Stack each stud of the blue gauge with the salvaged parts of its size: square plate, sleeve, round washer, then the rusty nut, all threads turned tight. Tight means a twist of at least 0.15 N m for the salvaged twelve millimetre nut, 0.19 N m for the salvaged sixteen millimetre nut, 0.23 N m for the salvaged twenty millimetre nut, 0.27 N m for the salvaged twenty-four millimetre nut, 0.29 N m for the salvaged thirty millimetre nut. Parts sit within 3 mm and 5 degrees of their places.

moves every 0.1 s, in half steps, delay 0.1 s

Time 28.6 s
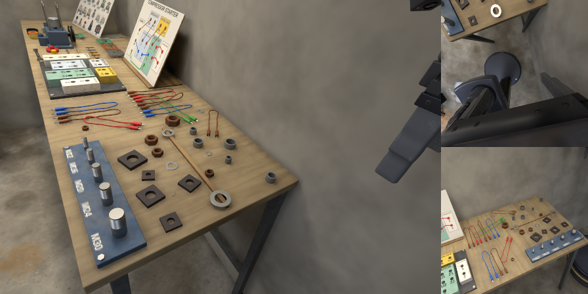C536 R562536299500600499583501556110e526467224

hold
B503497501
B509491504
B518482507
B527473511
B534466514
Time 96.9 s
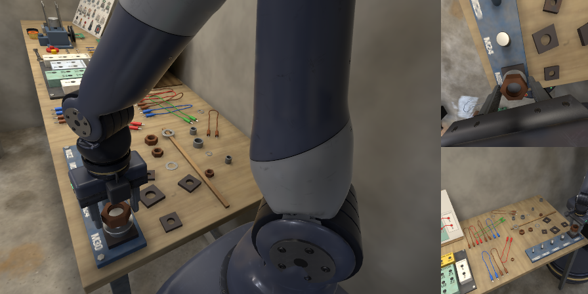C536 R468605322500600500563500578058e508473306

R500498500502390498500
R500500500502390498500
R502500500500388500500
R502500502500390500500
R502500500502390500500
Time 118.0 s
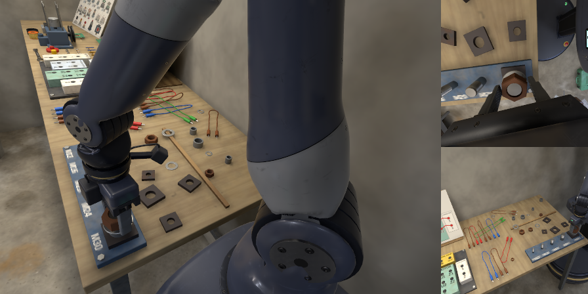C536 R468607322500600500583500444058e506474307

R502498500500388500500
R500500500502388500500
R500500502502388500500
R502500500500390498500
R502498500500390498500
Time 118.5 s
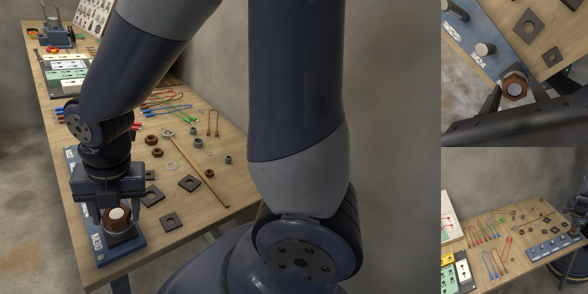C536 R468607322500600500589500545058e506474307

R502498500500392500500
R502500500502388500500
R502500500502388500500
R502500500500390498500
R502498500500390498500
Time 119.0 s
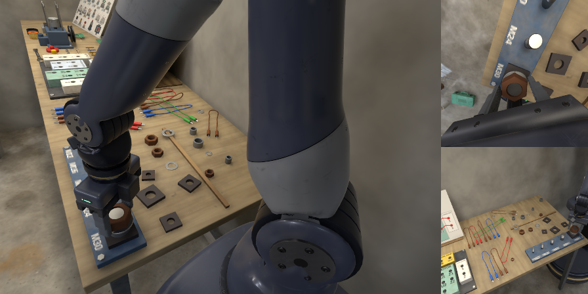C536 R468607322500600500507500600058e506474307

R500500500502390500500
R502500500502388500500
R502500500500390500500
R502498500500388500500
R502498502502388500500
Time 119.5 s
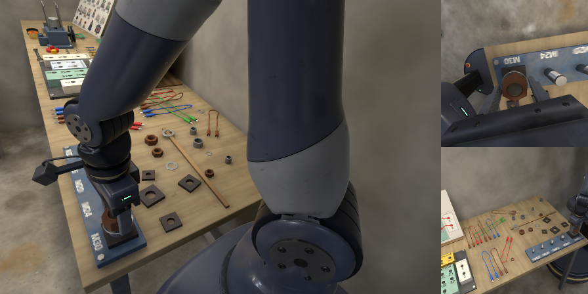C536 R468607322500600500417500556058e506474307

R502500500502390500500
R502500500500390498500
R502500500500398498500
R500498500502416500500
R500498500500442500500
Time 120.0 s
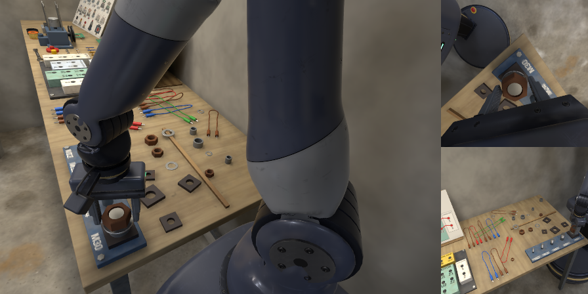C536 R468607322500600500406500465058e506474307

R502500500500474500500
hold
hold
R502498500500500500460
R502498500500500500460
R500498500500500500460
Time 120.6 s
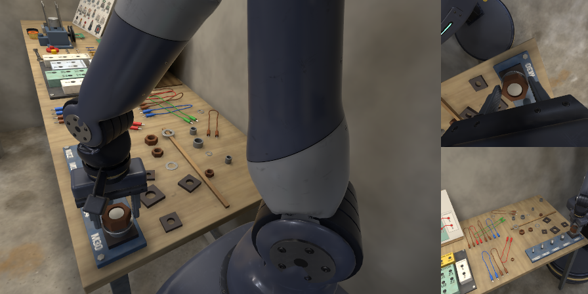C536 R468607322500600500411500454054e506474307

R500500500500500500460
R502500502500500502490
R502500502500500502490
R502500502500522500490
R502500502500562502500
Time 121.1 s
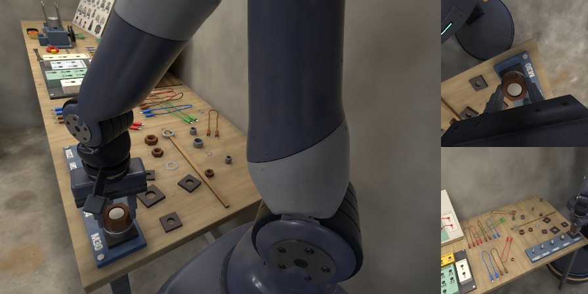C536 R468607322500600500409500459045e506474307

R502500502500592502500
R502500502498604502500
R502500502498608502500
R502500502500608502500
R502500500500608502500
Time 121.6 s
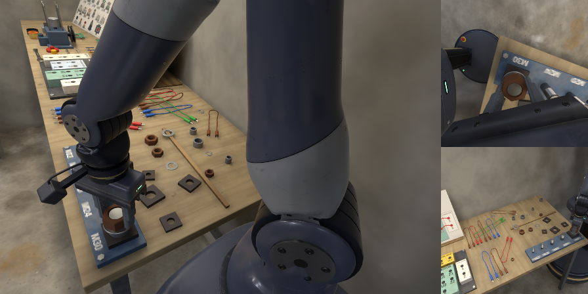C536 R468607322501600500413501550045e505474307

R502500500499610504500
R502500502499610504500
R502500502499606504500
R502500500499606504500
R502500500499608504500
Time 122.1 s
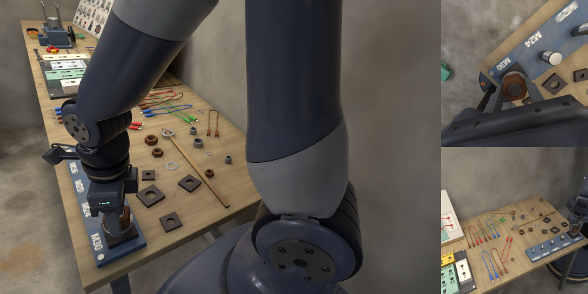C536 R468607322501600500497500600045e505474307

R502500500500608502500
R502500500500610502500
R502500500500608502500
R502500500500606502500
R502500500500608502500
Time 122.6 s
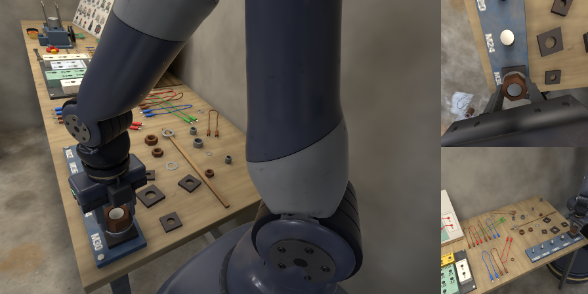C536 R468607322501600500584499555045e505474307

R502500500500608502500
R502500500500608502500
R502500500500608502500
R502500500500610502500
R502500500500608502500
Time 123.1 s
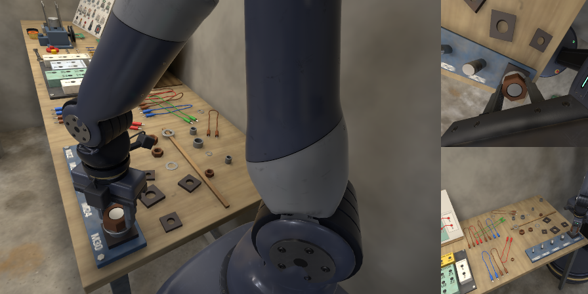C536 R468608322501600500590499457045e505474307

R502500500500598502500
R502500500500586502500
R502500500502570502500
R502498500502558502500
R502498500502556502500
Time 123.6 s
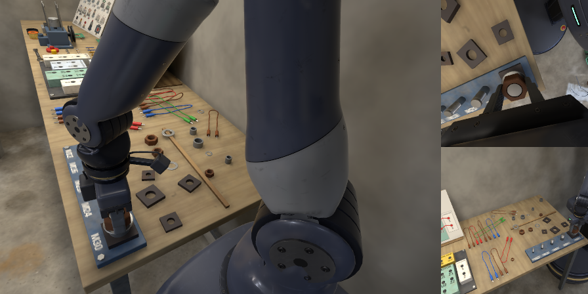C536 R468608322501600500536499407045e505474307

R502498500502552502500
R500498500502542502500
hold
R502498500500512502500
hold
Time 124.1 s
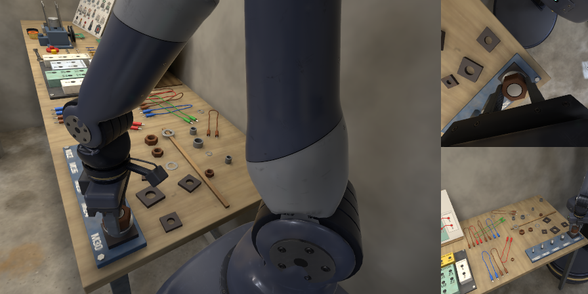C536 R468608322501600500512500401046e505474307

hold
R502498500500508500513
hold
hold
hold
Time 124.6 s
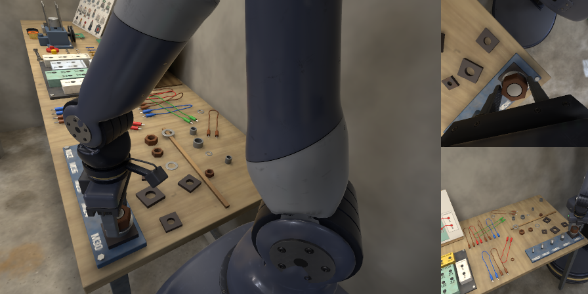C536 R468608322501600500509500400058e505474307

hold
hold
R502492500
R502482500
R502464502
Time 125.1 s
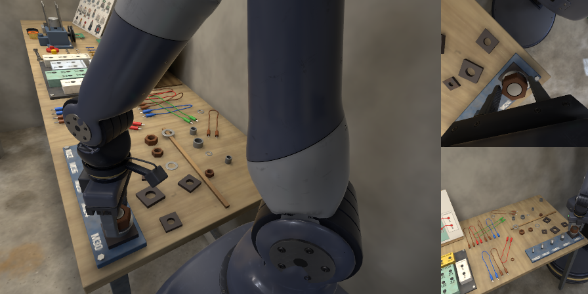C536 R468606322500600500508500400058e507473306

R503452507500498502500
R507452517500490500500
R511462532500480500507
R516482551500474500500
R523502564500470500500
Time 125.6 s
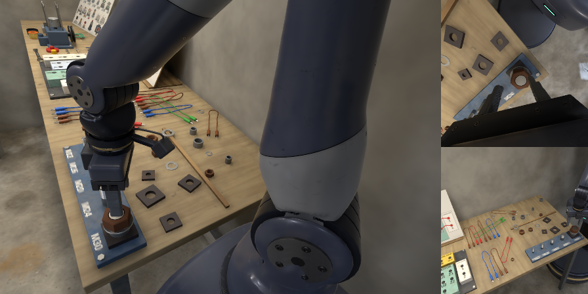C536 R470596328500600500520500402065e517470305

R524516570502466498500
R523524572502466498500
R522536568502468500500
R521548558502468500500
R516556541502468500500
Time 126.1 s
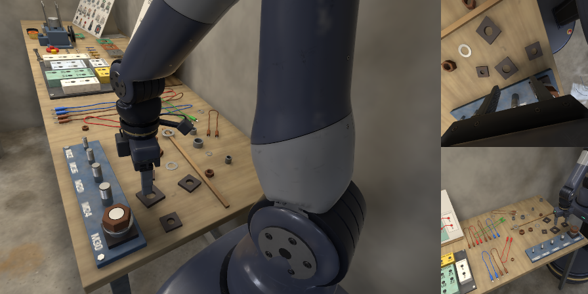C536 R476604346500600500550500413065e511474317

R510558526500468500500
R504552515500466500500
R503542507502468500500
R502526500502478500500
R502514498500486500500
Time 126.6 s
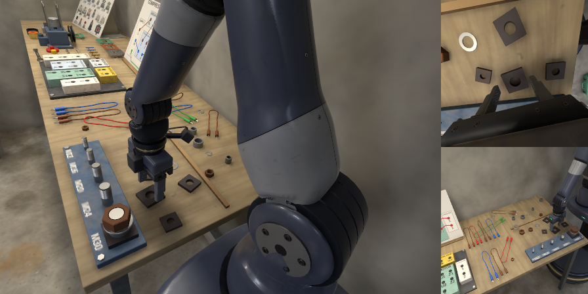C536 R477617350500600500572500430065e503480327

R502506500
R502502500
hold
hold
R500502498
R500506498
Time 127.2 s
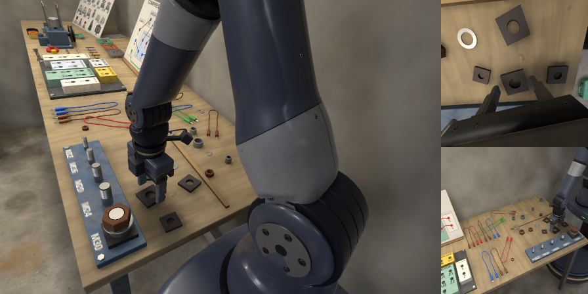C536 R477618350500600500574500432065e502481328

R500508498
R500508500
R502508500
R502508500
R502508498
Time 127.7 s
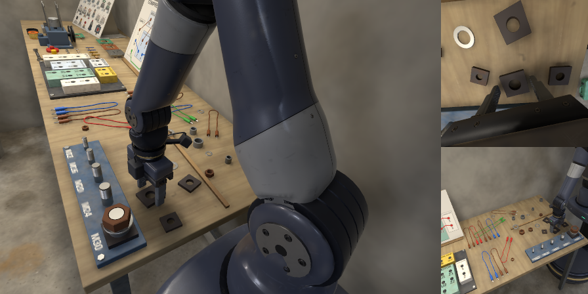C536 R477620350500600500574500432065e500483329

R500508498
hold
R502502500
R502500500502498500460
R502500500500498500460
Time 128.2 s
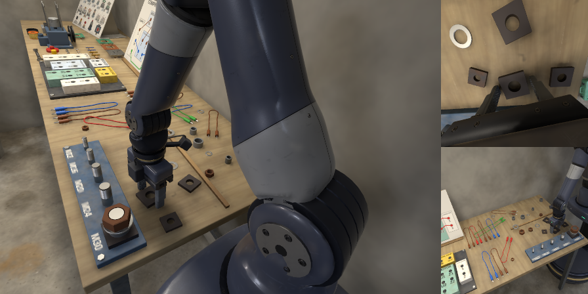C536 R477622350500600500574500433063e499483330

R502498500500500500460
R502498500500500500460
R500498500500500500490
R500498500500500500490
R502498500500500500490
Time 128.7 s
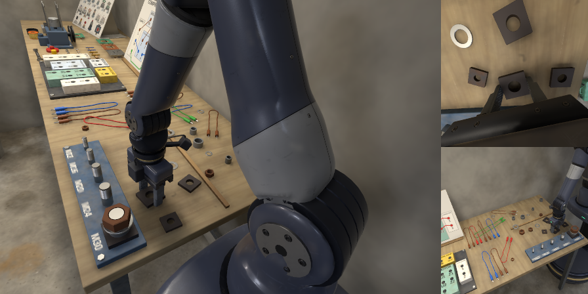C536 R477622350500600500574500433051e499484330

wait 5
R500486498
R500468498
R495440495500504500500
R485420492500508500500
R464416482500512500500
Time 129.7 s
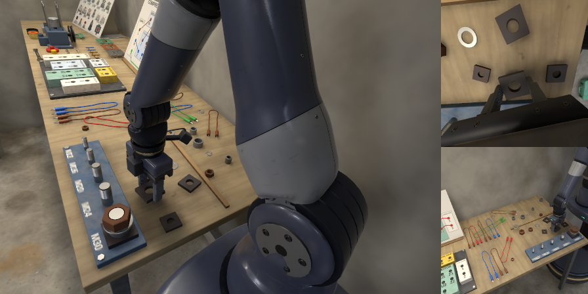C536 R476612349500600500573500431051e507477322

R445424473500514500500
R430436467500512500500
R430456467498512502500
R441488473498514502500
R457516479500514500500
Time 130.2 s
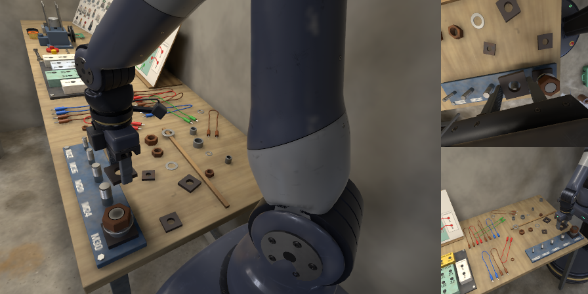C536 R460596342500600500564500423051e507474313

R477530488500510500500
R492528497500508502500
R500518500
R502508500
R502502500
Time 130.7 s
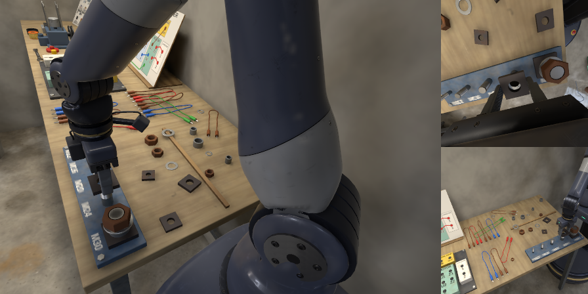C536 R455603340500600500558500418051e501477314

hold
hold
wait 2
R504500501
R504504501
R502508500
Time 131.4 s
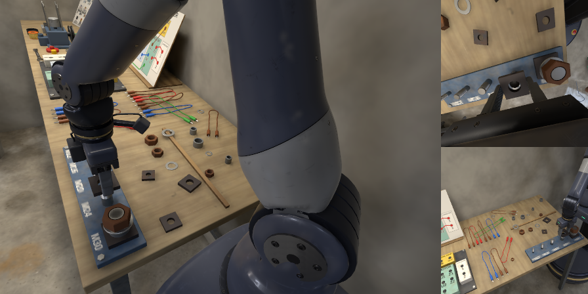C536 R456603340500600500558500418051e501477315

R502508500
R502508500
R502510498
R502510498
R502508500
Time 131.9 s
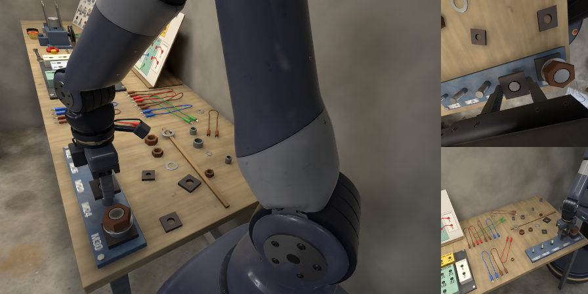C536 R456607340500600500558500418051e499479316

R502508500
R502510500
R502510500
R502508500
R502508500
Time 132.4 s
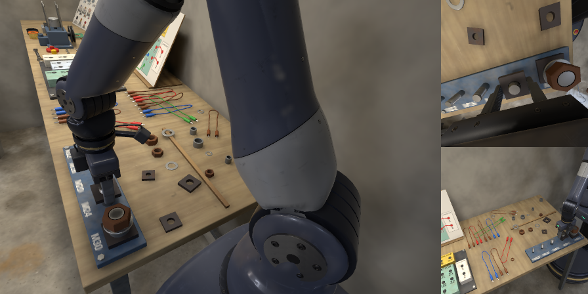C536 R456610340500600500558500418051e497480317

R502508500
R502508500
R502510500
R502510500
R502508500
